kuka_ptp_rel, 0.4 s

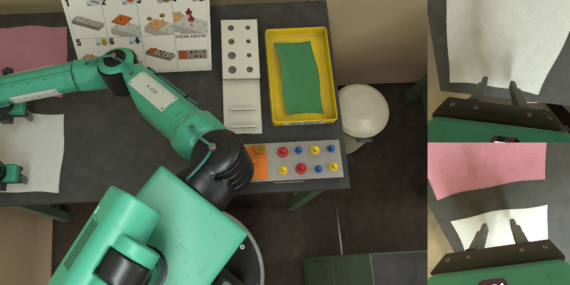R joints 66 11 -80 57 -113 81 -83, 708 -56 888, 1 0 -100, -77 -64 -1, 50. L joints 70 27 -95 90 72 -76 15, 583 96 889, 0 0 -100, -78 -63 0, 50. Torso joints 759. Base. Camera -30 -80 2221, 16 -20 -97, -79 -62 0

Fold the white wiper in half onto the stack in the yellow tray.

R: PTP_REL {A1 -0.19, A2 -0.29, A3 -0.11, A4 -0.48, A5 -0.10, A6 -0.31, A7 -0.11}
L: PTP_REL {A1 -0.26, A2 0.10, A3 -0.05, A4 -0.22, A5 -0.18, A6 0.26, A7 -0.24}
